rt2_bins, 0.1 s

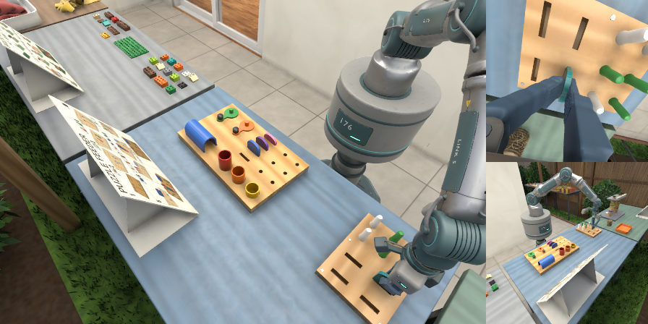R 559 380 61, -2 1 -100, -100 -6 2, 7. Base. Camera 948 294 729, -41 -47 -78, -76 65 1

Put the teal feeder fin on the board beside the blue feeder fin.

0 128 128 128 128 128 128 243 128 128 128
